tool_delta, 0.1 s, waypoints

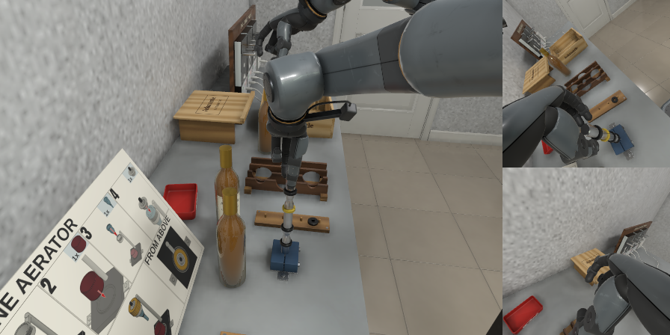R 38 235 813, -39 91 -15, -36 0 93, 28, tips 17 16 108, 27 77 109, 6 44 75, -13 40 67. L 80 381 560, -2 98 -18, -8 -18 -98, 32, tips 16 -22 124, 26 -72 125, 6 -71 124, -13 -40 66. Camera 616, 0 54 84, 100 -1 0

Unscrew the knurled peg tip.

R500501500500500500499t500499501i500500500m500500500r500500500 L500499500500491548501t500500500i500500500m500500500r500500500
